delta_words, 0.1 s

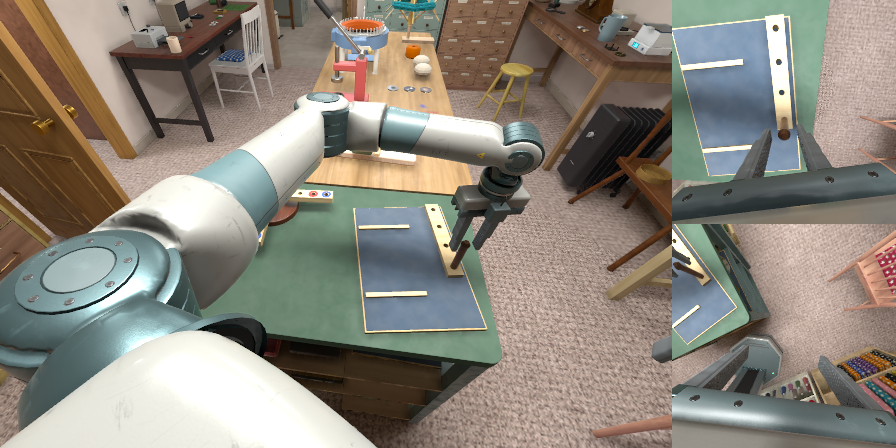R 447 360 74, 0 100 0, 75 0 -66, 128. L 303 536 420, -1 100 0, 100 1 8, 46. Base. Head 41 48. Camera 655, 0 74 67, 100 0 0

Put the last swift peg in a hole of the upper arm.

R right 0 tipaway 0 L down 14 tipaway 0 B500500500
